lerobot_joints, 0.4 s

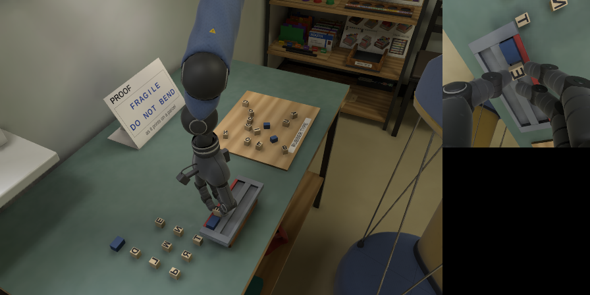R joints 105 17 -120 98 -59 17 -125, 737 20 95, -10 8 -99, 43 -89 -12, 9, tips 0 -17 176, 15 19 179, -15 9 175. Torso joints 667. Camera 783 595 797, -7 -75 -66, -99 14 -4
{"j1.pos": 104.9, "j2.pos": 16.7, "j3.pos": -119.7, "j4.pos": 98.0, "j5.pos": -59.2, "j6.pos": 17.1, "j7.pos": -124.9, "grip.pos": 6, "thumb_x.pos": 0.0, "thumb_y.pos": -17.3, "thumb_z.pos": 176.2, "index_x.pos": 15.2, "index_y.pos": 19.1, "index_z.pos": 178.6, "middle_x.pos": -15.2, "middle_y.pos": 9.4, "middle_z.pos": 175.0, "t1.pos": 666.5}

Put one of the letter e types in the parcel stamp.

{"j1.pos": 104.2, "j2.pos": 16.5, "j3.pos": -120.0, "j4.pos": 97.5, "j5.pos": -58.8, "j6.pos": 16.5, "j7.pos": -125.3, "grip.pos": 0, "thumb_x.pos": 0.0, "thumb_y.pos": -9.2, "thumb_z.pos": 173.4, "index_x.pos": 15.2, "index_y.pos": 5.2, "index_z.pos": 173.6, "middle_x.pos": -15.2, "middle_y.pos": 9.6, "middle_z.pos": 175.2, "t1.pos": 666.5}
